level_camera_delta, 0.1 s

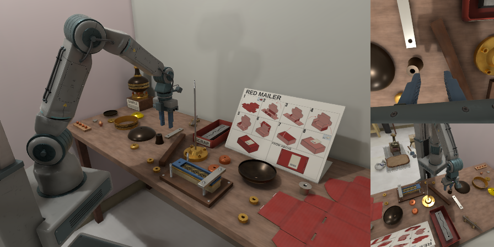R -98 422 961, 0 100 -1, 78 0 -63, 40. Base. Camera 528, -1 40 92, 100 3 0

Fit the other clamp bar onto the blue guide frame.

R511502556500499500500
